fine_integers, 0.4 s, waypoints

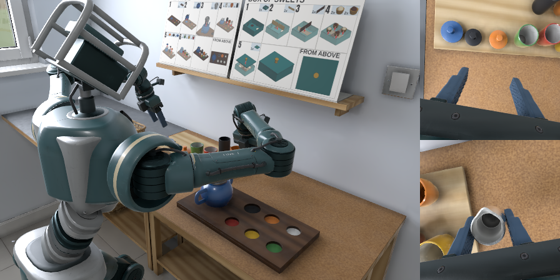R 569 -139 85, 32 1 -95, 2 -100 0, 46. L 429 226 175, 37 -8 -93, -18 -98 1, 68. Base. Camera -341 -762 631, 67 62 -40, 68 -73 1
56938,-13882,8479,-30942,-364,-5068,4607,42906,22586,17540,30274,-2690,5905,6766,0,0,0

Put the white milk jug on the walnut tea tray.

51307,-27726,9184,-30921,-495,-5072,3626,42901,22581,17548,30282,-2689,5907,6766,-4,3,0
